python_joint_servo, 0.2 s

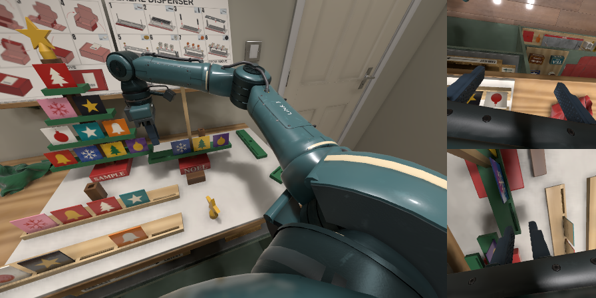R joints 106 29 -95 73 102 -101 -22, 542 -185 181, -3 -5 -100, -91 42 1, 24. L joints 73 84 -54 136 91 -95 21, 341 314 145, 25 -1 -97, 49 86 12, 110. Torso joints 296. Base. Head -44 36. Camera 92 -61 439, 58 -56 -59, -69 -72 0
right.servo_j([1.853, 0.513, -1.658, 1.266, 1.773, -1.756, -0.384])
right.gripper.move(0.024)
left.servo_j([1.269, 1.466, -0.939, 2.376, 1.593, -1.657, 0.366])
left.gripper.move(0.110)
torso.move(0.296)
base.move(0.000, 0.000, 0.000)
head.move(-0.765, 0.631)

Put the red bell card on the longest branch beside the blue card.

right.servo_j([1.821, 0.423, -1.612, 1.259, 1.780, -1.704, -0.293])
left.servo_j([1.268, 1.468, -0.940, 2.376, 1.593, -1.655, 0.365])
